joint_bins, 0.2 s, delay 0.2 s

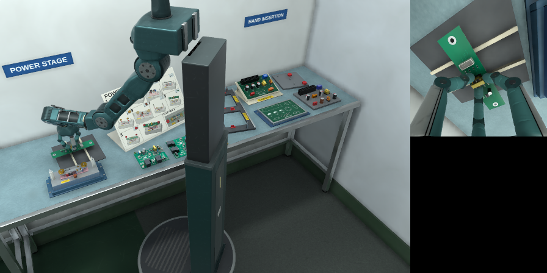R joints -6 35 55 -39 -96 -77, 571 -19 54, 7 0 -100, 13 99 1, 19, tips 0 -18 152, 15 9 151, -15 9 152. Torso joints 741. Base. Camera -454 1007 1145, 25 -74 -62, -95 -32 -1

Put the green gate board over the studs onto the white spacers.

124 110 169 128 119 151 6 128 131 126 125 126 126 130 126 126 128 128 128 128
